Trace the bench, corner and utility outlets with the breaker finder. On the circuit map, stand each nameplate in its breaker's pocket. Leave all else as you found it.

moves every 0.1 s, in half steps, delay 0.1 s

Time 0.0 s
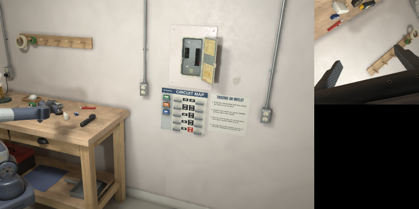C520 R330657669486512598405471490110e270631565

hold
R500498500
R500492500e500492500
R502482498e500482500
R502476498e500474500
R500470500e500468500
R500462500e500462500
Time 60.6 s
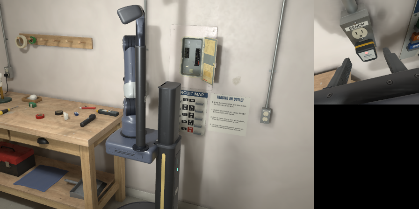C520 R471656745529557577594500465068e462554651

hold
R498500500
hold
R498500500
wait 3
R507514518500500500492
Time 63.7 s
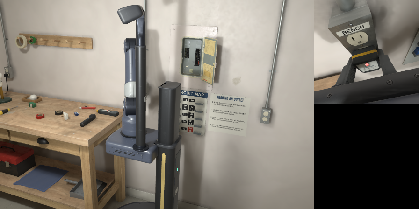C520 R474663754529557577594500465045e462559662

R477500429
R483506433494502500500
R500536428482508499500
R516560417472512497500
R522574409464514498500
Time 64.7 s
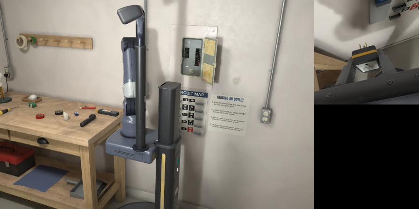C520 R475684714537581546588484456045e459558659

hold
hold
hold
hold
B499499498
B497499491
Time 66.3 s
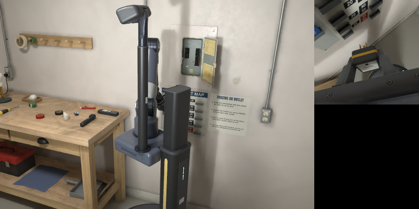C520 R529685702550582528567484427045e492558659

B473496422
B473496420
B473495423
B475495429
B476496434
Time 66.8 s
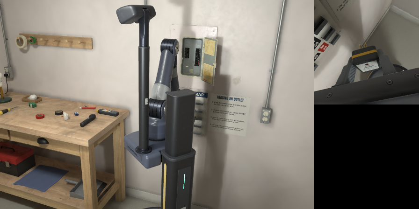C520 R567685680556582512543484411045e519558649

B479497440
B482497447
B484497454
B487497463
B491498474
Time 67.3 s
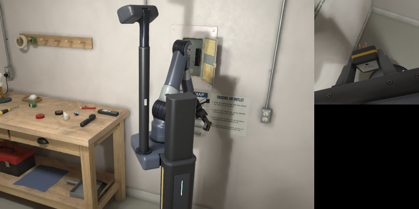C520 R589685658557582500523484404045e536558637

B495499485
hold
hold
R506496502502498500500 B500500500
R539482512508482502500
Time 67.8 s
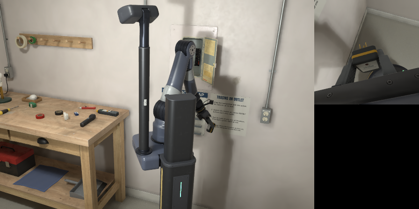C520 R592685654557582498520484403045e540558634

R575464522514464503500
R591454526518456501500
R593450525520454499500
R581454522518458497500
R563460517516466493500
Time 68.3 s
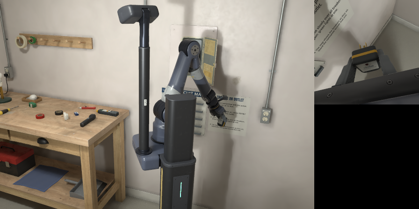C520 R613676659551581529552498415045e544556622

R551464516514470491500
R549466514514472491500
R555464515516468491500
R571450519519456485500
R581440516521446481500
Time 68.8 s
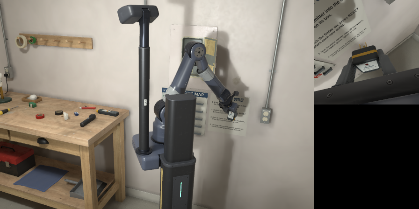C520 R628666664544571555576504435045e551558616

R575442510521446481500
R554454507517458485500
R524476505510480492500
hold
R496498500500500500500
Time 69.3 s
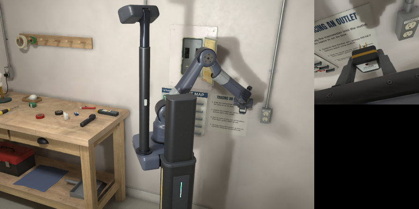C520 R643655666528557577594500466045e564564611

hold
hold
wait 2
R496500502
hold
hold
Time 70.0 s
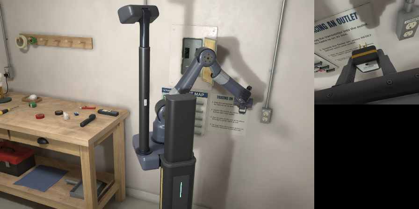C520 R642655666528557577594500466045e564564611

hold
R528522497
R560544493500500502500
R584562492
R592568492
R596572491
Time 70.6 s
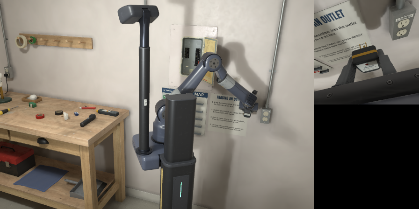C520 R653663665527558577594501466045e575573612

R598570491
R594566495
R582556504500502496500
R557534523
R532512538
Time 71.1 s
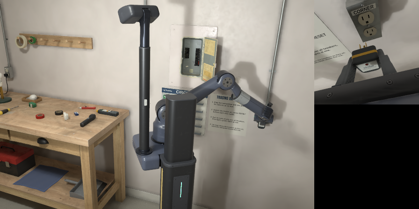C520 R679682664527558577594501466045e595598612

R513498529
hold
R498498500
hold
R498498502
R500498506
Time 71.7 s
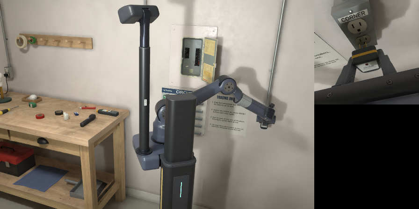C520 R684684669529558577594500465045e597604615

R504498510
R505498516
R505498518
R501500514
hold
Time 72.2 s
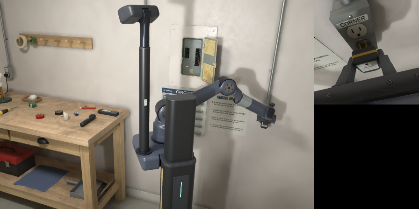C520 R685684672529558577594500465045e597605616

hold
R501500514
R505500526
R508500534
R510500536
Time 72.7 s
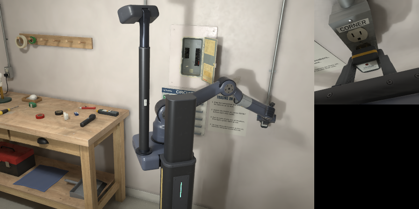C520 R686684674529558576594500465045e597606617

R510500536
R508500532502500498500
hold
hold
R510500536
R510500538
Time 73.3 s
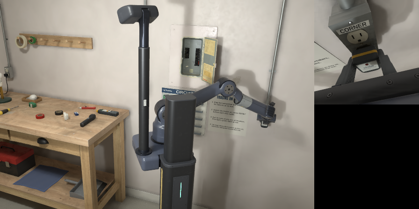C520 R686684674528558576594500465045e598608618

R510500536
hold
hold
R503500518
R498500506502500498512
R496500504
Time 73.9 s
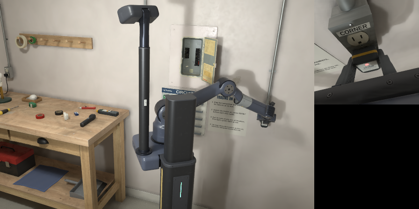C520 R687683675528558576594500465045e598608618

hold
hold
hold
hold
hold
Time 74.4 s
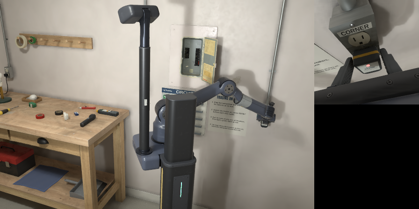C520 R686684676528558577594500466057e598607619

hold
hold
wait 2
R487476471
R469458445500498500483
R433456449494496504500
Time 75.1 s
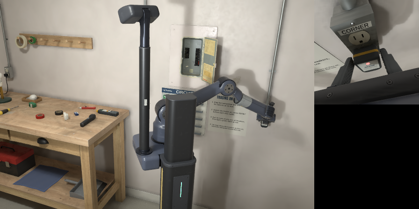C520 R685682673528558577594499465057e597605617

R398470471488492507500
R376486496484486509500
R367500517482484509500
R363504531484482509500
R360504535484480507500
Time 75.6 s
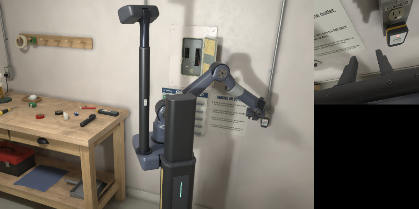C520 R659676667519566572596502474040e584583615

R360506537484480507500
R362506537484480507500
R364506537486480507500
R364506539486480505500
R364504539488480503500
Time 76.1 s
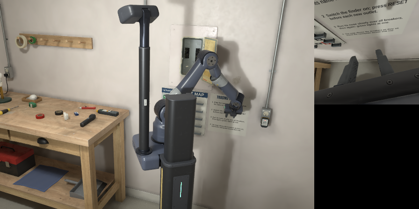C520 R622677677503576565599505490040e568569621

R368504539488478503500
R366504539488478505500
R366504539490478502500
R370504538492478502500
R366504539492476502500
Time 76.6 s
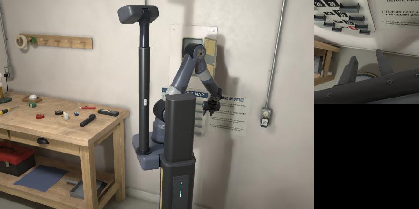C520 R586678687489583555599506509040e551561628

R368502541492476502500
R366502543492474502500
R370504542494474502500
R370502542494474502500
R368502545496472502500
